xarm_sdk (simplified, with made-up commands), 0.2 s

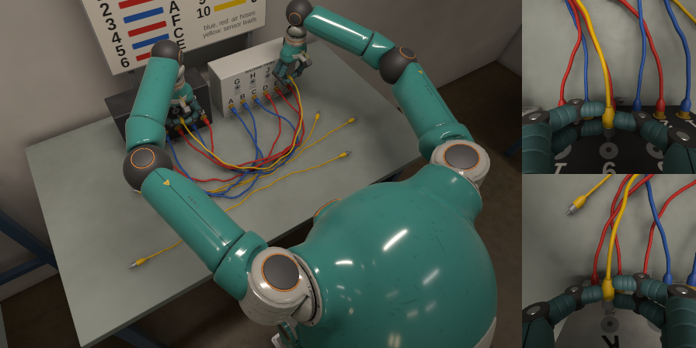R 637 -207 105, 2 1 -100, -4 100 1, 7, tips 0 -14 129, 12 11 130, -12 10 130. L 643 170 105, 2 0 -100, 7 100 1, 7, tips 0 12 128, 12 -11 129, -12 -12 130. Base. Camera -42 352 850, 46 -32 -83, -53 -85 3
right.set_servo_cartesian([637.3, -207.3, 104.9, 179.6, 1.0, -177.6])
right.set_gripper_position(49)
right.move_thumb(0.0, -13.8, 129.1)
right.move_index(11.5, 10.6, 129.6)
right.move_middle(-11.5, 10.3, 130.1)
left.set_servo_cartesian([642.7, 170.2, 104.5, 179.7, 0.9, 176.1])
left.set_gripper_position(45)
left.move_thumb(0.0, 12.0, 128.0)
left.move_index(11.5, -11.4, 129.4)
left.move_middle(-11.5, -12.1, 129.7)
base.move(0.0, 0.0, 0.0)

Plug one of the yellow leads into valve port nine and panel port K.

right.set_servo_cartesian([645.7, -204.9, 106.9, 179.6, 3.5, -177.6])
right.set_gripper_position(0)
right.move_thumb(0.0, -4.9, 123.3)
right.move_index(11.5, 2.3, 124.1)
right.move_middle(-11.5, 1.9, 125.4)
left.set_servo_cartesian([649.0, 170.6, 106.5, 179.5, 2.9, 176.1])
left.set_gripper_position(0)
left.move_thumb(0.0, 2.5, 122.6)
left.move_index(11.5, -3.3, 125.2)
left.move_middle(-11.5, -4.6, 125.7)
base.move(-0.1, 0.0, 0.0)
